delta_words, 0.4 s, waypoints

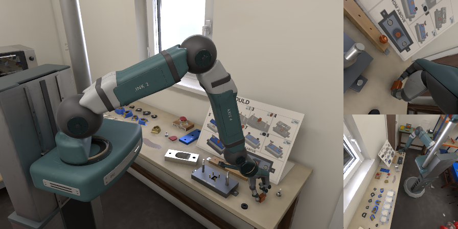R 320 660 685, 16 96 -25, 83 0 55, 13, tips 16 26 125, 15 65 125, 6 44 70. Base. Camera 682, -1 43 90, 100 2 0

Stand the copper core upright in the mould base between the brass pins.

R right 1 tipaway 8 cw 11 tipleft 4 close 13t501504499i500497499m500500500 B500500500
